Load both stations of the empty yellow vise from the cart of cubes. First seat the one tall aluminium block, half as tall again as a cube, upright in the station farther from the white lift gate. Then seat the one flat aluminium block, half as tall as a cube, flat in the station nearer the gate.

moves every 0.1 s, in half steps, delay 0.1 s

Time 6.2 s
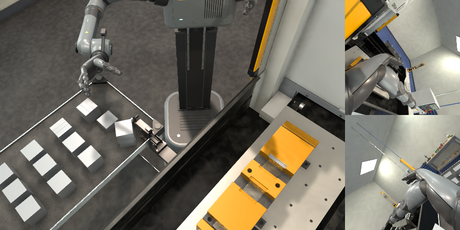C558 R432685402564485424423478440096t517487622i529606624m506607625r482607621e409705539 L534633434450495414416478550096t517513622i529394624m506393625r482393621e617614506

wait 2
Rr501490501
Rr504458495
Rr505437468
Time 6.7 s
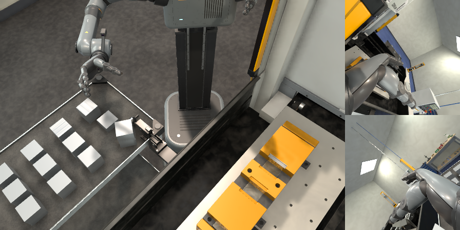C558 R432685402564485424423478440096t517487622i529606624m506607625r483600622e409705539 L534633434450495414416478550096t517513622i529394624m506393625r482393621e617614506

Rr504448448
Rr501476454
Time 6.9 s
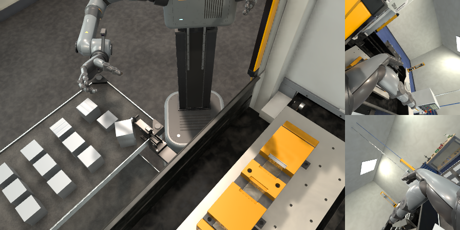C558 R432685402564485424423478440096t517487622i529606624m506607625r487551604e409705539 L534633434450495414416478550096t517513622i529394624m506393625r482393621e617614506

Rr500496476
Rr500500492
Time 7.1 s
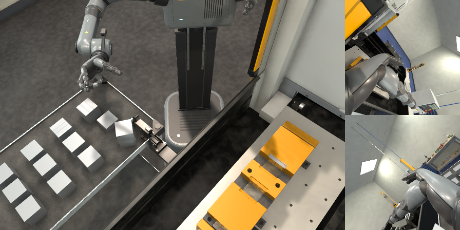C558 R432685402564485424423478440096t517487622i529606624m506607625r487540571e409705539 L534633434450495414416478550096t517513622i529394624m506393625r482393621e617614506

hold
R507506491502500500500
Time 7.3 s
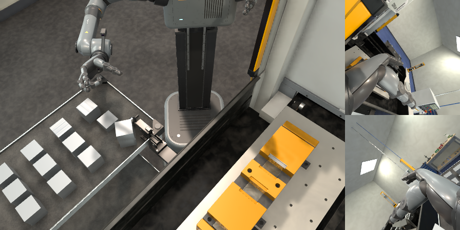C558 R432685402564485424423478440096t517487622i529606624m506607625r487540568e409705539 L534633434450495414416478550096t517513622i529394624m506393625r482393621e617614506

R515514478506498503500
R526526461511496506500
